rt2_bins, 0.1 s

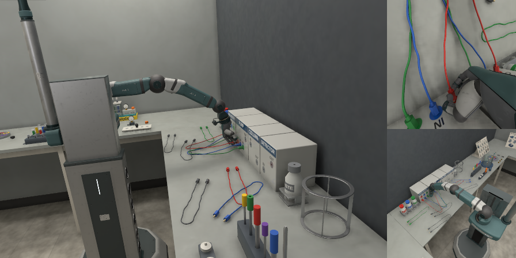R 15 -741 36, -55 -51 -66, 73 9 -68, 1, tips 19 35 106, 19 58 107, 7 45 63. Base. Camera -1365 -348 588, 95 -11 -30, -14 -99 -8

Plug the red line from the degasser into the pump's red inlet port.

0 128 127 128 128 128 128 255 128 128 128 128 128 128 128 128 128 128 128 128
